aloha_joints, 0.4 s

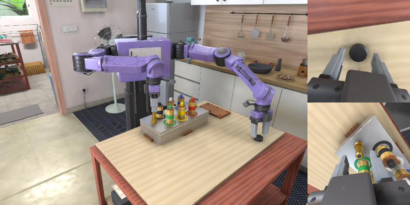R joints 96 27 87 98 -50 -109 -155, 477 -44 185, 0 0 -100, -99 16 0, 48. L joints 93 41 56 45 -45 -73 23, 650 455 51, 14 1 -99, 8 -100 0, 60. Torso joints 733. Base. Camera 1371 -284 634, -88 24 -42, 26 97 -1
[1.619, 0.718, 0.980, 0.787, -0.788, -1.266, 0.409, 0.64, 1.674, 0.464, 1.524, 1.704, -0.866, -1.899, -2.700, 0.51, 0.733, 0.000, 0.000, 0.000]

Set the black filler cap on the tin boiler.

[1.583, 0.698, 0.976, 0.754, -0.781, -1.236, 0.395, 0.64, 1.674, 0.464, 1.524, 1.705, -0.867, -1.899, -2.699, 0.51, 0.733, 0.000, 0.000, 0.000]
